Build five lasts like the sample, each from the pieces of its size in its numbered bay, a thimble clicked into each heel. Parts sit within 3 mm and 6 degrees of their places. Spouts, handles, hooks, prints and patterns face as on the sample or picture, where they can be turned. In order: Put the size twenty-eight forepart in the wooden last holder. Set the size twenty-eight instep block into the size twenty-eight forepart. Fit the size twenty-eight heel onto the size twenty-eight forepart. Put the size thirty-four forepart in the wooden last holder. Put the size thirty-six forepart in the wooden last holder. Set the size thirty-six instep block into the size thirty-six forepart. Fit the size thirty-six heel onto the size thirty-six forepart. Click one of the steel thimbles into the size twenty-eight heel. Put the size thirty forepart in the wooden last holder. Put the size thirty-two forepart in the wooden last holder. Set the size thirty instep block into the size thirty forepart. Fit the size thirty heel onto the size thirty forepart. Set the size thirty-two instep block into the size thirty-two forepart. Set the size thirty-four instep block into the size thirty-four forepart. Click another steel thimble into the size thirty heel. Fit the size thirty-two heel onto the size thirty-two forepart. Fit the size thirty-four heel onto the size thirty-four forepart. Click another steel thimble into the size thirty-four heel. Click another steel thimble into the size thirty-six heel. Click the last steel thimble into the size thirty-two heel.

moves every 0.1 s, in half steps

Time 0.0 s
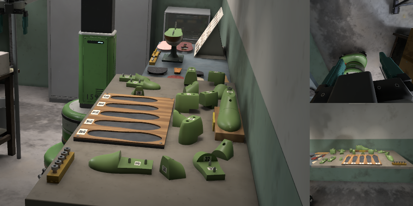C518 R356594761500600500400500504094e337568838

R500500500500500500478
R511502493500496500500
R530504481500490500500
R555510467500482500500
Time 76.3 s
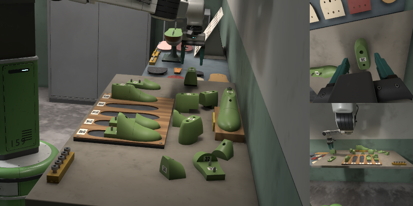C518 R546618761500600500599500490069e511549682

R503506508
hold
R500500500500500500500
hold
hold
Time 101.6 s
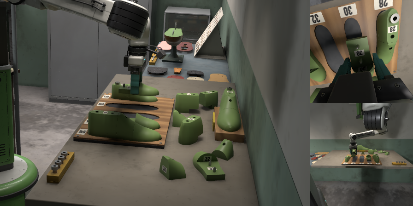C518 R489625667500600500511500599059e484548584

R498558478
R499534492
R500510498
hold
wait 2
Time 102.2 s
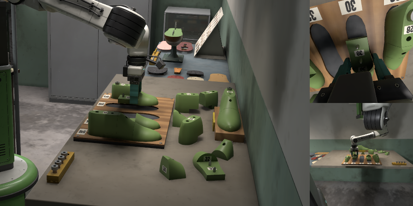C518 R489632666500600500511500599060e482553583

hold
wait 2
R500508502
R500520502
R500522500500498500500
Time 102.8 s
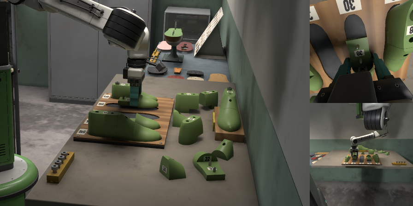C518 R489634666500600500511500599060e482554583

R498516500
R498510500
R500508500
hold
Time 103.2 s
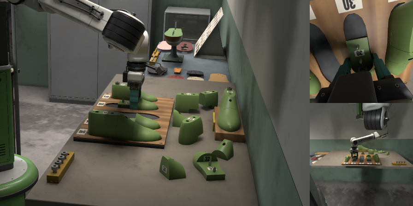C518 R489637666500600500510500599060e481556583

hold
hold
R500500500500500500510
R500500500500500500509
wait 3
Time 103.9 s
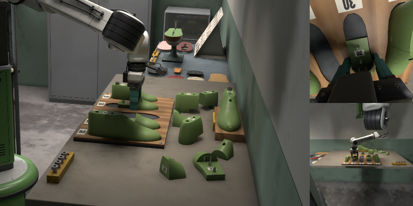C518 R489637666500600500510500599068e481556583

hold
hold
hold
R498476500
R500450498500502500511
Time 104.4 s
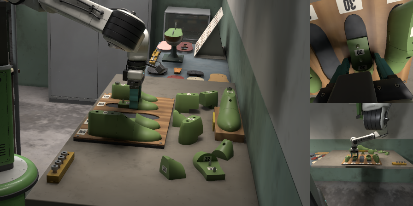C518 R489634666500600500511500599069e481555583

R507432487500506500500e502448480
R515428468500510500500e491446465
R526436441500518500500e473448444
R536452418500526502500
